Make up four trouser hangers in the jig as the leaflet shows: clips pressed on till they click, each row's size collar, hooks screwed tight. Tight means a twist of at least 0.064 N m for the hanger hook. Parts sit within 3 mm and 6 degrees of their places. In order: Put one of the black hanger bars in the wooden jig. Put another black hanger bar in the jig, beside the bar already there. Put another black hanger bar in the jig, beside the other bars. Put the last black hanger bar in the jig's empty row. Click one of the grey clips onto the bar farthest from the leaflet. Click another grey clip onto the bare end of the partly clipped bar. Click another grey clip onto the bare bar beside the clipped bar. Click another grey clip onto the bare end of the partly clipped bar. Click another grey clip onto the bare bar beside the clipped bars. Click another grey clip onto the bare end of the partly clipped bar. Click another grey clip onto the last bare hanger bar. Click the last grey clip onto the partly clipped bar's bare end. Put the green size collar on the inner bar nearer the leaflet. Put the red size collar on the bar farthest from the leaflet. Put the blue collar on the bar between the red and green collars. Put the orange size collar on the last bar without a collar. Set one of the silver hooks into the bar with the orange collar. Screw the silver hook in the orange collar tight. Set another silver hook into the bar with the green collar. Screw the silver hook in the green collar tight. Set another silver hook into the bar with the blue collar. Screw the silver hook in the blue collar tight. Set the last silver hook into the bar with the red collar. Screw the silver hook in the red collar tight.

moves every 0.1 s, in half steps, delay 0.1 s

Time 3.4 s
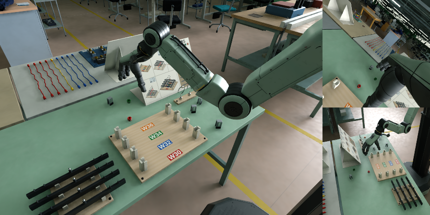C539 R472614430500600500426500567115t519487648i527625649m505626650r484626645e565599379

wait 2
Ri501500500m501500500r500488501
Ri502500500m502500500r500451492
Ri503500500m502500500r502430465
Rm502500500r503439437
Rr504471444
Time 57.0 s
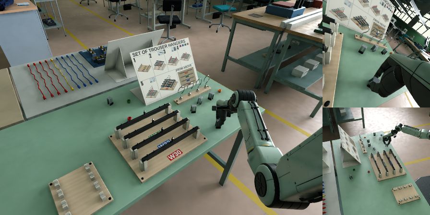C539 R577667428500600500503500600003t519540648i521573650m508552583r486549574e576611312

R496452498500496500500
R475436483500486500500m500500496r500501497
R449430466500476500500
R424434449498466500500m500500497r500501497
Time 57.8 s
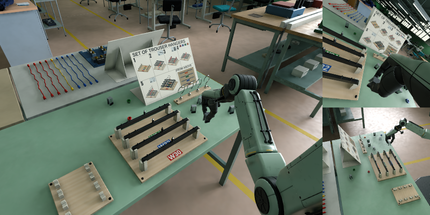C539 R553644413501600501466499594004t519540648i521573650m508553576r486551568e574613304

R418492445498462502500
R447510464498474502500
R473524483498486502500
R490520496
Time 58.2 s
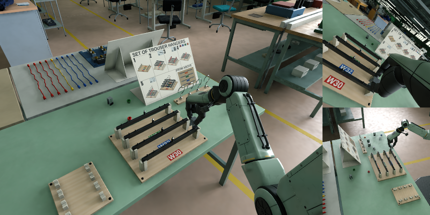C539 R539643403501600501445500583004t519540648i521573650m508553576r486551568e573613300

hold
hold
R500500498
hold
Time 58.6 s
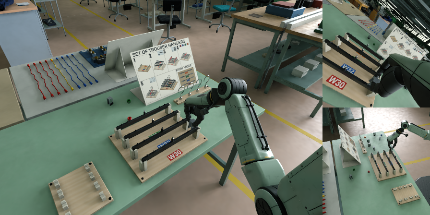C539 R538645403500600501444500583004t519540648i521573650m508553576r486551568e573613299

hold
hold
R500520500498498502500
R498540498498494502500
R500546498
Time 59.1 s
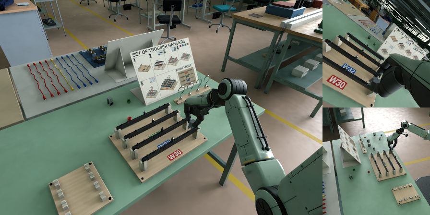C539 R538646402500600500443500582004t519540648i521573650m508553576r486551568e573613299

R500544498
R500532498
R500520498
R500516498
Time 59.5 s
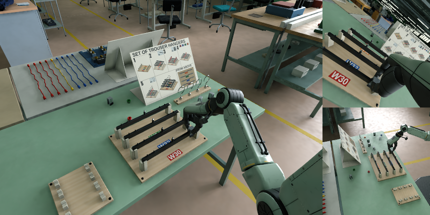C539 R538656402499600499442500581004t519540648i521573650m508553576r486551568e573613297

R502516498
hold
R500506498
hold
